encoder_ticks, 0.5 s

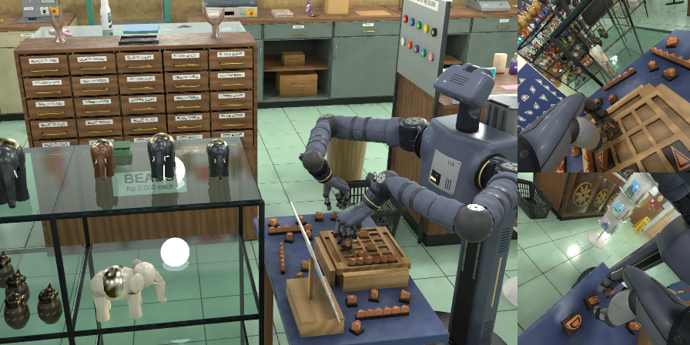R joints 82 58 -87 111 115 -108 -122, 358 -268 838, 1 1 -100, -100 0 -1, 25, tips 15 27 124, 24 67 125, 7 67 125, -10 41 65, -21 40 59. L joints 93 32 -92 119 54 -77 76, 496 29 887, 2 -1 -100, -96 28 -2, 9, tips 15 -34 124, 24 -58 125, 7 -58 125, -10 -43 56, -22 -42 51. Torso joints 577. Camera 1412 1379 1828, -38 -83 -41, -91 42 0
2977,2703,1053,3316,3354,820,660,25,15,27,124,24,67,125,7,67,125,-10,41,65,-21,40,59,3101,2411,996,3403,2668,1176,2913,9,15,-34,124,24,-58,125,7,-58,125,-10,-43,56,-22,-42,51,577

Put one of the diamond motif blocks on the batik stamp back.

2964,2700,1047,3311,3336,821,645,25,15,27,124,24,67,126,7,67,125,-10,41,66,-22,40,58,3093,2411,991,3404,2653,1180,2918,0,16,-42,122,23,-55,124,6,-54,123,-10,-43,56,-21,-42,51,577
